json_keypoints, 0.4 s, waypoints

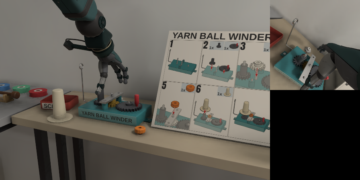R 654 -124 832, 0 0 -100, 97 -23 0, 96, tips 15 -29 113, 21 121 115, 4 122 116. Base. Camera -150 -388 1062, 94 22 -27, 22 -97 -2
{"arm": {"points": [653.5, -123.9, 951.7, 597.2, -110.3, 831.6, 710.1, -137.2, 831.7], "thumb": [14.8, -28.6, 113.4], "index": [21.4, 121.2, 114.5], "middle": [3.7, 121.5, 116.0]}, "base": [0.0, 0.0, 0.000]}

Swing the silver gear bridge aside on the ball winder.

{"arm": {"points": [652.6, -122.7, 923.9, 596.9, -110.0, 803.4, 709.8, -136.8, 804.3], "thumb": [15.4, -25.0, 115.8], "index": [21.2, 115.4, 118.2], "middle": [3.9, 116.3, 119.1]}}
